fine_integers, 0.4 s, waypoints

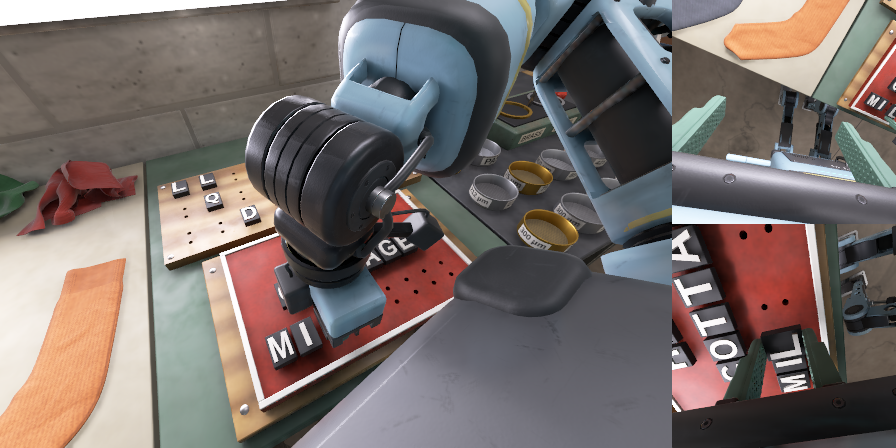R 324 -124 864, 0 0 -100, -98 19 0, 37. L 378 210 1134, 0 0 -100, 0 -100 0, 110. Base. Head -38 48. Camera 216 -49 1171, 53 -41 -74, -61 -79 0
32423,-12412,86396,-19947,24258,30,3678,37778,20965,113393,31393,-5,-1,11000,0,0,0,-6618,8382

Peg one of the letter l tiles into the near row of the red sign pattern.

32628,-12457,85432,-19973,24309,-159,2680,37780,20979,113392,31392,-3,-2,11000,5,13,5,-6610,8381
